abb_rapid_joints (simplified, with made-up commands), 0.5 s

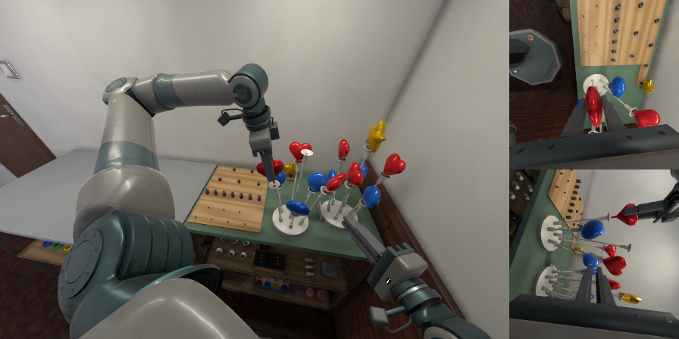R joints 10 2 -24 138 -141 66 -105, 499 86 240, 52 84 -12, 6 10 99, 9. L joints 125 73 -102 137 103 -86 18, 438 329 318, 24 -10 -96, 71 70 11, 36. Torso joints 702. Base. Head 46 38. Camera 113 64 650, 54 57 -62, 72 -69 0
T_ROB_R: MoveAbsJ [10.5,2.3,-23.8,137.7,-140.5,66.1,-105.4], v10, fine, tool0;
T_ROB_R: g_MoveTo 9.5;
T_ROB_L: MoveAbsJ [125.1,72.9,-101.6,137.0,102.6,-86.3,18.1], v10, fine, tool0;
T_ROB_L: g_MoveTo 35.6;
Set_torso [702.3];
Set_base [0.0,0.0,0.0];
Set_head [46.2,38.0];

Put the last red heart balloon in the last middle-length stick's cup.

T_ROB_R: g_MoveTo 9.8;
T_ROB_L: MoveAbsJ [123.3,73.0,-102.3,137.6,100.5,-84.9,18.4], v20, fine, tool0;
T_ROB_L: g_MoveTo 35.3;
Set_head [46.0,38.0];
